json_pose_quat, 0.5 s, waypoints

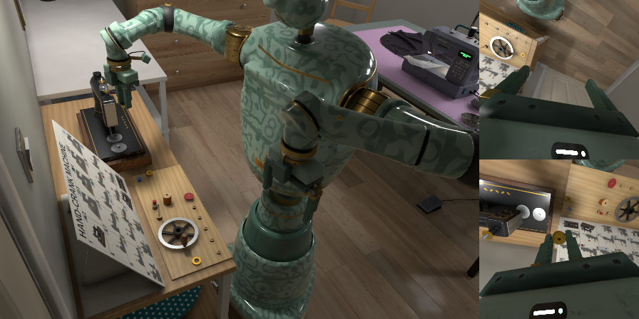R 392 -402 303, 2 1 -100, -18 98 1, 25. L 338 258 381, 0 0 -100, 0 100 0, 110. Base. Camera 802 599 940, -53 -57 -63, -77 64 7
{"right": {"position": [0.392, -0.402, 0.303], "rotation": [0.010, -0.090, 0.996, 0.005], "gripper": 0.025}, "left": {"position": [0.338, 0.258, 0.381], "rotation": [0.002, 0.000, 1.000, 0.000], "gripper": 0.110}, "base": [0.000, 0.000, 0.000]}

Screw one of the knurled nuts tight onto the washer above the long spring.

{"right": {"position": [0.392, -0.521, 0.335], "rotation": [0.009, 0.086, 0.996, 0.006], "gripper": 0.016}}
